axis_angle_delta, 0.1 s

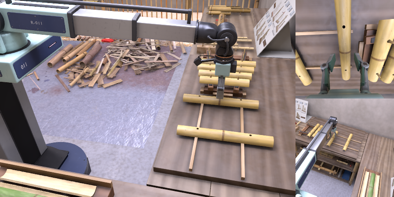R 893 78 87, 0 0 -100, 0 100 0, 54. Camera 889 -838 670, -25 79 -56, 96 26 -6

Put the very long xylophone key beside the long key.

position: 0.0 0.0 -1.1
